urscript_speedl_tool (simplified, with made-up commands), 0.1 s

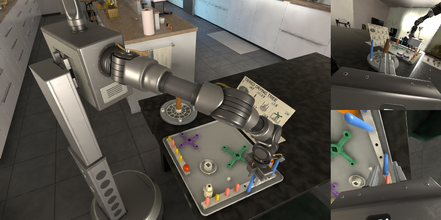R 349 833 505, 0 100 0, 33 0 -94, 38. L -186 765 1267, 88 0 -47, -47 0 -88, 0. Base. Camera 1753, -3 64 77, 100 5 0

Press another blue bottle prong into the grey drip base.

right: speedl(in_tool([0.000, 0.000, 0.000, 0.00, 0.00, 0.00]), a=5)
right: rq_move(255)
left: speedl(in_tool([0.000, 0.000, 0.000, 0.00, 0.00, 0.00]), a=5)
left: rq_move(254)
set_base([0.000, 0.000, 0.00])
